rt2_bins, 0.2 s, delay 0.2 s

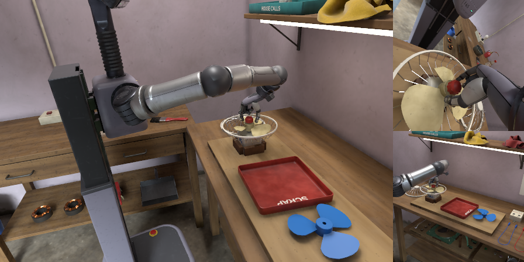R 503 -165 156, 0 1 -100, -64 77 0, 27, tips 13 12 105, 12 67 106, 6 36 62, -8 34 55. Camera -14 -981 588, 30 85 -44, 92 -38 -9

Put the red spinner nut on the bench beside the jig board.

0 128 128 129 128 129 49 169 128 128 128 128 128 128 128 128 128 128 128 128
